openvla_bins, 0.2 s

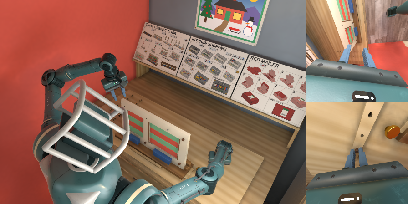R 350 355 1376, 0 64 77, -99 -11 10, 12. L -162 -29 1196, 13 66 74, -88 43 -22, 36. Base. Camera 1154, 3 -80 -61

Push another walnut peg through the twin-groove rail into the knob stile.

128 128 128 128 128 128 1 128 128 128 128 128 128 83 128 128 128
